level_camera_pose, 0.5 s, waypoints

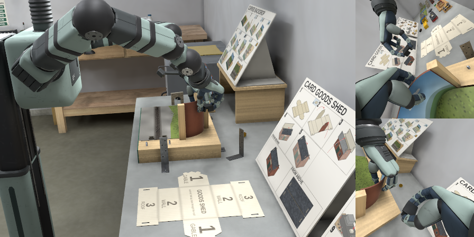R 71 401 1167, -14 95 28, 88 0 47, 26, tips 13 17 105, 20 56 105, 5 56 105, -9 37 47. L 45 445 1281, 3 100 -1, -62 2 78, 16, tips 12 -25 104, 20 -53 105, 5 -53 105, -8 -33 54. Base. Camera 590, -2 35 94, 100 5 0
R518600542486595528588500547026t500500500i500500500m500500500r500500500 L511611570503600499438502578016t500500500i500500500m500500500r500500500 B500500500

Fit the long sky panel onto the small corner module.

R518600541486595527588500547011t500509499i499495499m500496499 L511606570503600499438502578016i500499500r500499502
